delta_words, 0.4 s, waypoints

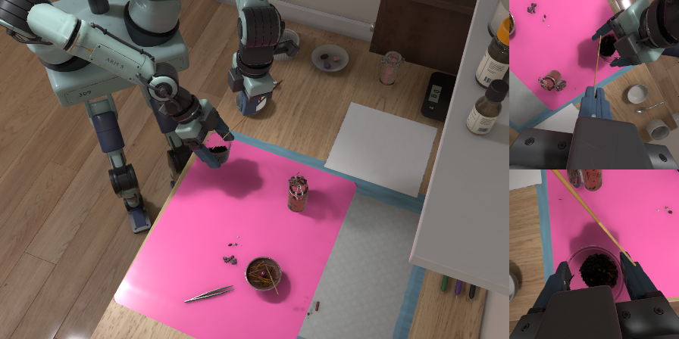R -85 1075 757, 50 84 -19, -36 0 -93, 73. L -18 909 749, -10 99 0, -38 -4 92, 2. Camera 1177, 0 84 55, 100 0 0

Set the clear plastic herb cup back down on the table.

R right 6 up 4 away 14 ccw 1 close 2 L right 14 up 20 away 40 tipaway 5 cw 5 tipright 5 open 2
